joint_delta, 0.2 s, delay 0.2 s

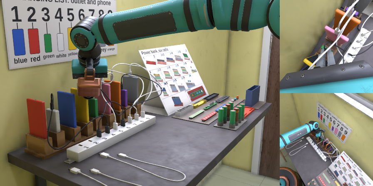R joints -21 9 91 -24 66 -118, 789 188 151, 38 -26 -89, -56 -83 0, 8. Base. Camera -55 753 384, 71 -67 -23, -69 -73 -1

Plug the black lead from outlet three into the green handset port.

R501504506503496501492
